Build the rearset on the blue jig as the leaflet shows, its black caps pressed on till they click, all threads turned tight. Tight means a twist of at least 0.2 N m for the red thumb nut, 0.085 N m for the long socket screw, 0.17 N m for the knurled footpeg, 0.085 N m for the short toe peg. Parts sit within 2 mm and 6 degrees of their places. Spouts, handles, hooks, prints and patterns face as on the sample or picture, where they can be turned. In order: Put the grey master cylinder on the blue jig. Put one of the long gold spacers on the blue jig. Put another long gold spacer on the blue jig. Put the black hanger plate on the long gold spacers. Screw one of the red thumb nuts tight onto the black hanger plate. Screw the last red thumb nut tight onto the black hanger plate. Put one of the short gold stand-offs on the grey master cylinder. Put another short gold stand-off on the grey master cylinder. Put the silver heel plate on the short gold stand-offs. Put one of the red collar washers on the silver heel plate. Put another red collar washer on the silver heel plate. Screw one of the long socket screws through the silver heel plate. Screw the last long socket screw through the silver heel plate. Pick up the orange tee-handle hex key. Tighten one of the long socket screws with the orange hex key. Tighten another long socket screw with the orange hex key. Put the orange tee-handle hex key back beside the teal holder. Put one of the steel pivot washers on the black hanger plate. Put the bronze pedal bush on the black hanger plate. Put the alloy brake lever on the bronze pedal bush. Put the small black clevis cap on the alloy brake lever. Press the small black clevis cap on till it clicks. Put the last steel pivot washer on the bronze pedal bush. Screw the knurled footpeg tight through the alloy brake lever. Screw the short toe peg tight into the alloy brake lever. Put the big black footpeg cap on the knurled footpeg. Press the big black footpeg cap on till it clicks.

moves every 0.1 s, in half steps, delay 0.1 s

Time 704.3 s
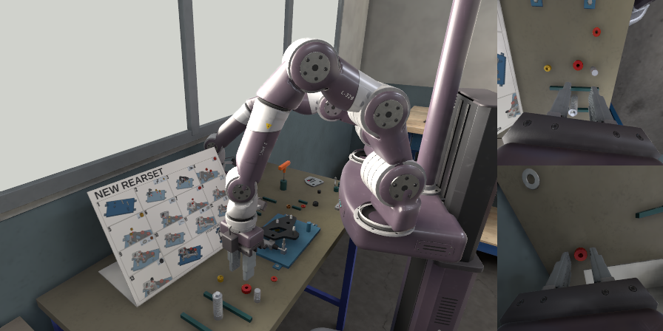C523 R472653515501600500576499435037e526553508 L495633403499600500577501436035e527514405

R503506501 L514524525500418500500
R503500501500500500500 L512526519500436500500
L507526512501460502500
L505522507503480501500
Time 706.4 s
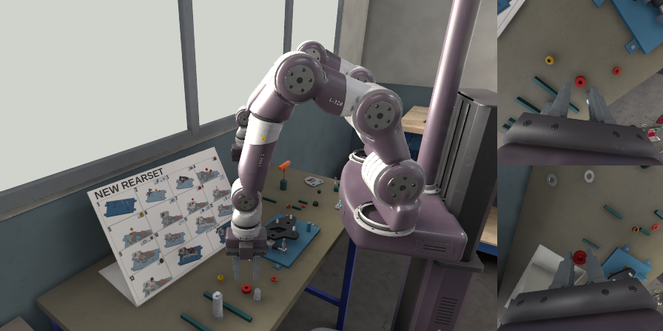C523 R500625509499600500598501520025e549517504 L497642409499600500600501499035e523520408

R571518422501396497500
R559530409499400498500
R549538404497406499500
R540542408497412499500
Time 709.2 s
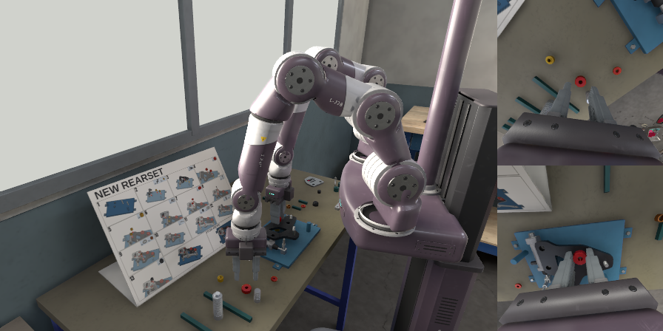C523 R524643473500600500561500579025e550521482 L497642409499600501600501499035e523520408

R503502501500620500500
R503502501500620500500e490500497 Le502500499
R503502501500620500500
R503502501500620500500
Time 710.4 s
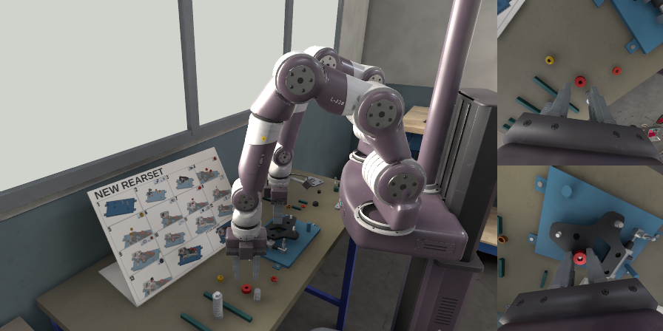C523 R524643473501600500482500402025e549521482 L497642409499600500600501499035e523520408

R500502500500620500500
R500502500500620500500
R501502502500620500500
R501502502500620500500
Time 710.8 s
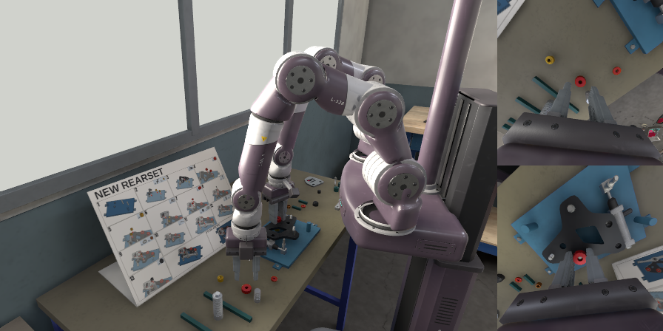C523 R524643473501600500412500452025e549521482 L497642409499600500600501499035e523520408

R501502502500620500500
R501502502500620500500
R501502502500620500500
R501502502500620500500
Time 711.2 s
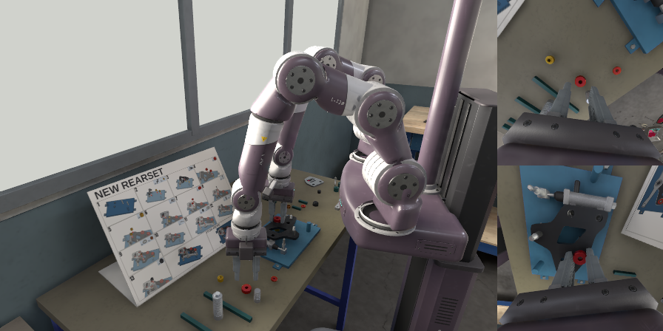C523 R524644473501600500408501538025e549521482 L497642409499600501600501499035e523520408

R501502502500612500500
R501502502500570500500
R501502502500526500500
hold
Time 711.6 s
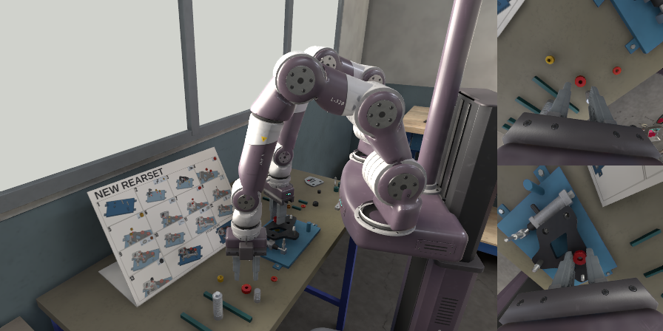C523 R524644473500600500449501586025e549521482 L497642409499600501600501499035e523520408

hold
R503498501
hold
hold
hold
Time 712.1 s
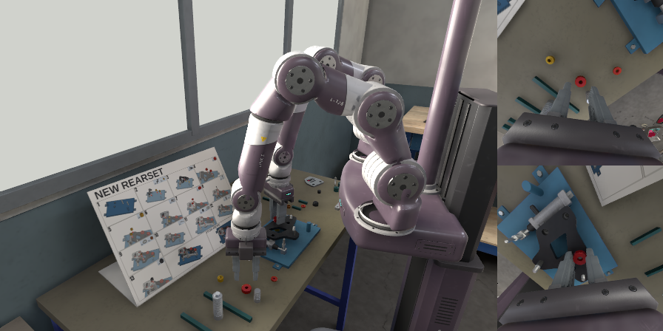C523 R524644473500600500449501586025e549521482 L497642409499600500600501499035e523520408

R501498502500500500510
hold
R503500501500498500500
R503500501500462500500
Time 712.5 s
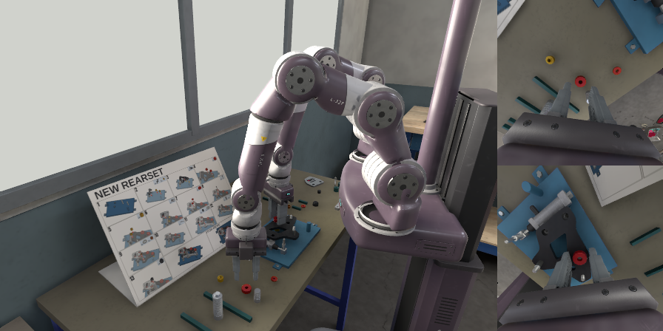C523 R524643473501600500449501586035e549521482 L497642409499600500600501499035e523520408

R503502501500416500500
R503500501500390500500
R502500499500384500500
R502498499500384500500
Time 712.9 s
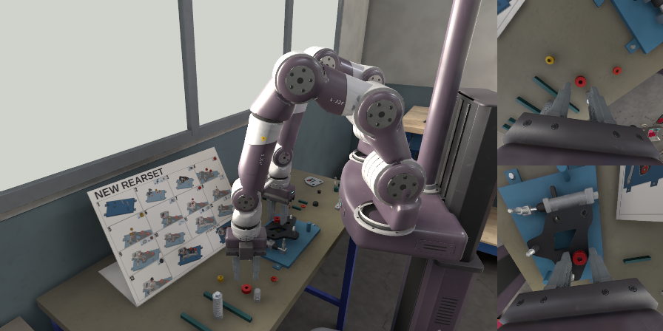C523 R524644474501600500413501549035e549521482 L497642409499600500600501499035e523520408

R503498501500382500500
R503498501498384501500
R503500501498384501500
R503500501500384500500
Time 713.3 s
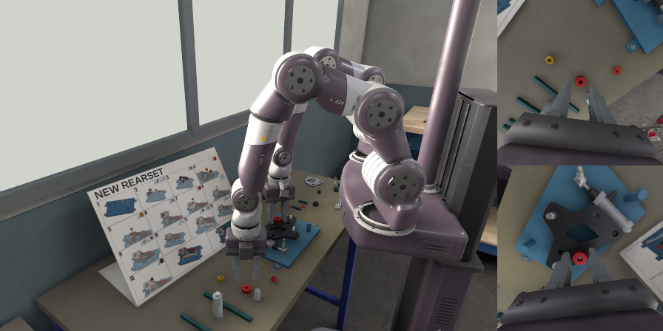C523 R524644473501600500406501465035e549521482 L497642409499600500600501499035e523520408

R501498502500384500500
R503498501500384500500
R502498499500384500500
R502498499500382500500
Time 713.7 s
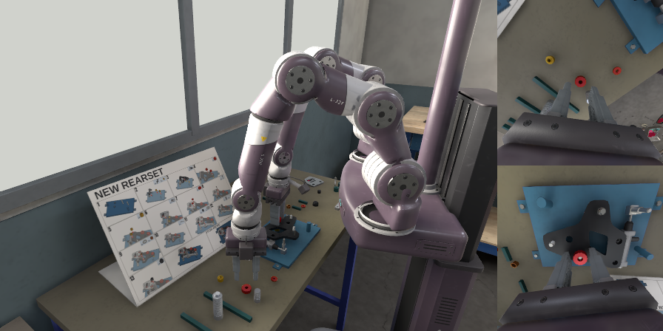C523 R524644473501600500466500406035e549521482 L497642409499600500600501499035e523520408

R503498501500384500500
R503498501500384500500
R503500501500384500500
R503500501500382500500
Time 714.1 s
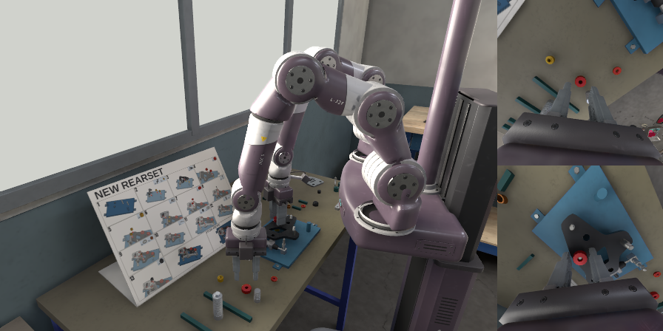C523 R524644473501600500551500414035e549521482 L497642409499600500600501499035e523520408

R503498501500384500500
R501498502498384501500
R501498502498384501500
R503498501500384500500
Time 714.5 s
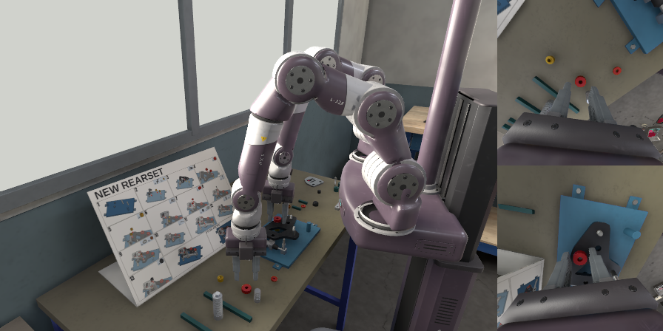C523 R524644473501600500599499484035e549521482 L497642409499600500600501499035e523520408

R502498499501382502500
R502498499501382502500
R503498501500386500465
R503498501500424500500
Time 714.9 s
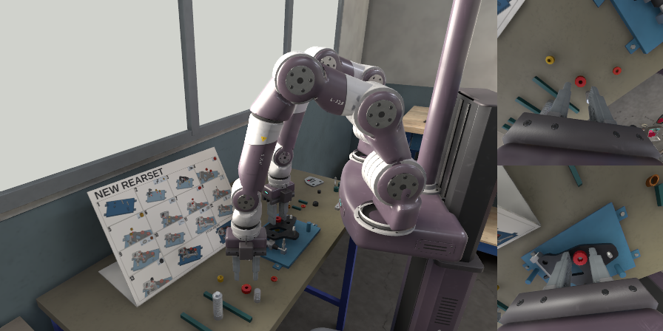C523 R524644473500600500575500566035e550521482 L497642409499600500600501499035e523520408

R501500502500470500500
hold
R501500502498504501500
R501500502498540501500
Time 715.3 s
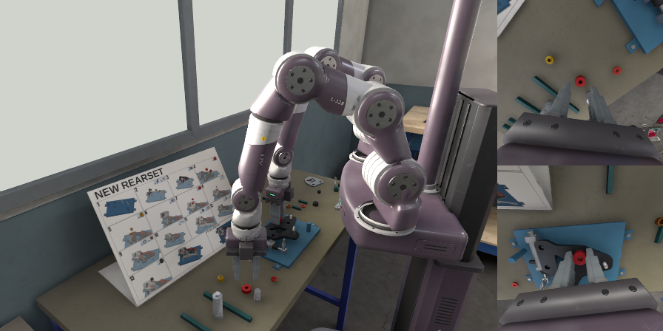C523 R524644473501600500549499587025e550522482 L497642409499600501600501499035e523520408

R501500502500586500500
R501500502500612500500
R501500502501618502500
R503500501500618500500
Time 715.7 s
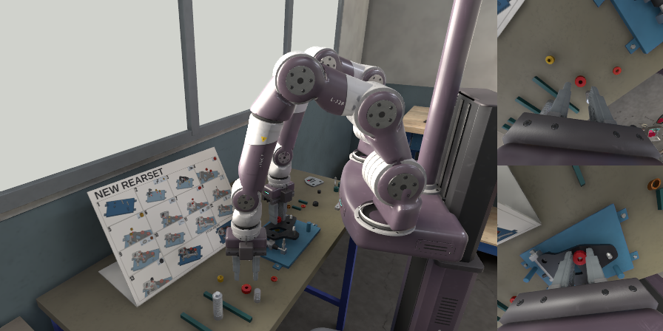C523 R524644473501600500586500552025e549522482 L497642409499600501600501499035e523520408

R503500501500618500500
R503500501500616500500
R503500501500616500500
R503500501500616500500
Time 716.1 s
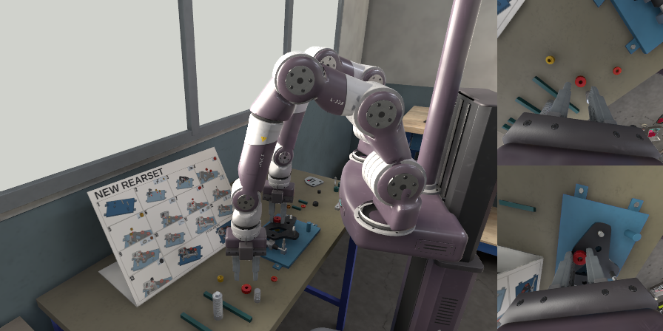C523 R524644473500600500594500467025e550521482 L497642409499600500600501499035e523520408

R503500501500618500500
R503500501500616500500
R503500501500616500500
R503500501500616500500
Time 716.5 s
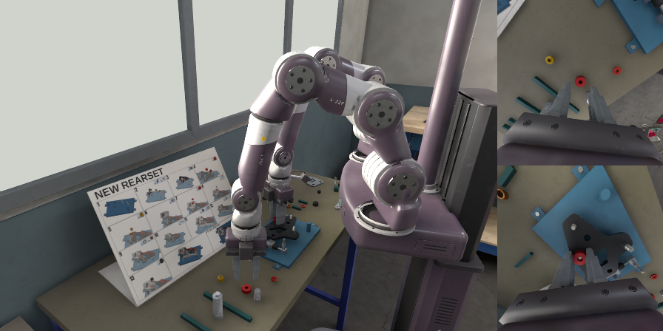C523 R524644473500600500535500406025e550521482 L497642409499600500600501499035e523520408

R503500501500616500500
R503500501500618500500
R503500501500616500500
R503500501500616500500
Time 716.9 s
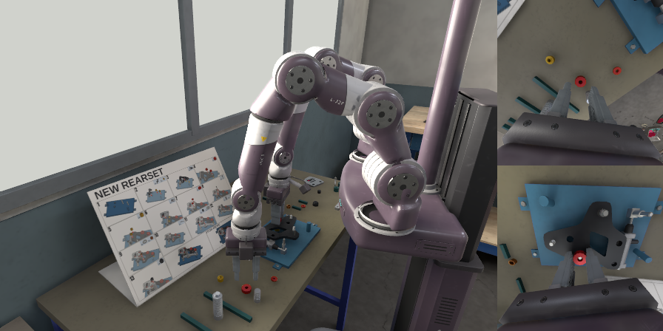C523 R524644473500600500451500413025e550521482 L497642409499600500600501499035e523520408

R503500501500618500500
R503500501500616500500
R503500501500616500500
R503500501500616500500
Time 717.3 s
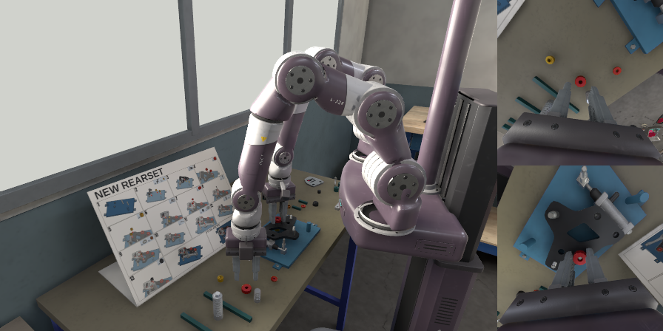C523 R524644473500600500402500482025e550522482 L497642409499600500600501499035e523520408

R503500501500618500500
R503500501500616500500
R503500501500614500500
R503500501500578500500
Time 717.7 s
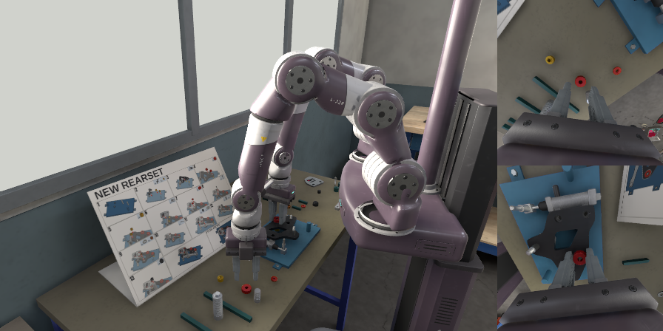C523 R524644473500600500423500564025e550522482 L497642409499600501600501499035e523520408

R503500501500532500500
hold
hold
R503500501500500500510
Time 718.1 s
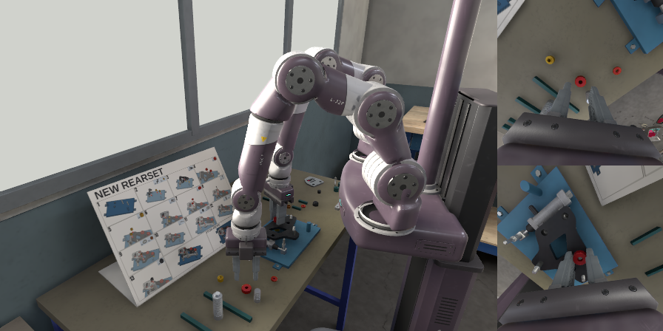C523 R524644473500600500450500586025e550522482 L497642409499600500600501499035e523520408

hold
R500498500498496501500
R500498500498460501500
R501498502500416500500
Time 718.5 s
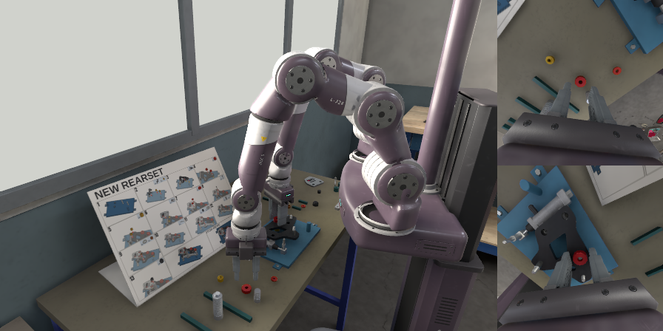C523 R524644473501600500449500586035e550522482 L497642409499600500600501499035e523520408

R503498501500390500500
R502498499500384500500
R503498501500384500500
R503498501500384500500
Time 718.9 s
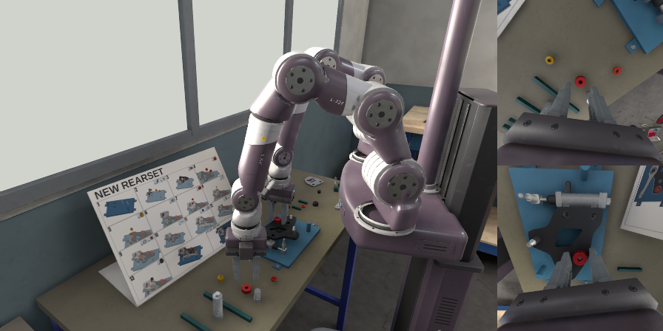C523 R524644473501600500404501529035e550522482 L497642409499600500600501499035e523520408

R503500501500384500500
R503500501500384500500
R503498501498384501500
R503498501498382501500
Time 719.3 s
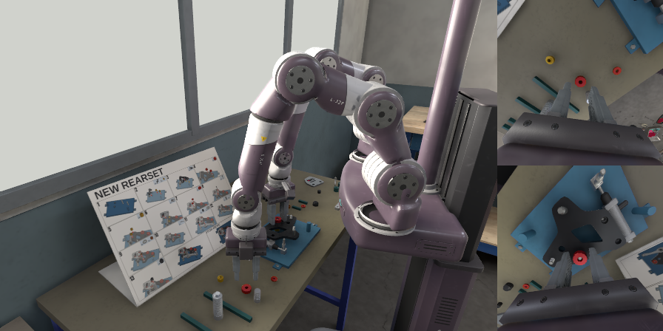C523 R524644473501600500416501446035e550522482 L497642409499600500600501499035e523520408

R503498501500384500500
R500498500500384500500
R500500500500382500500
R503500501500382500500
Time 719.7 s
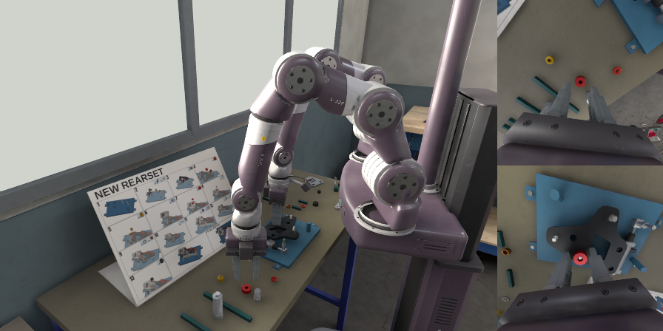C523 R524644473500600500487500401035e550522482 L497642409499600500600501499035e523520408

R503498501500384500500
R503498501500384500500
R503498501501382502500
R503498501501384502500
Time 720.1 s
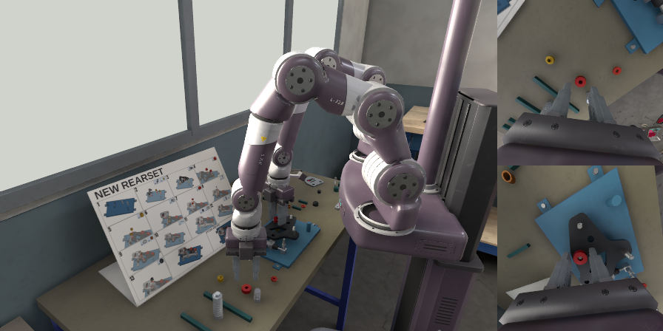C523 R524644473501600500568499427035e550522482 L497642409499600500600501499035e523520408

R503500501500384500500
R503500501500384500500
R503498501500382500500
R503498501500384500500
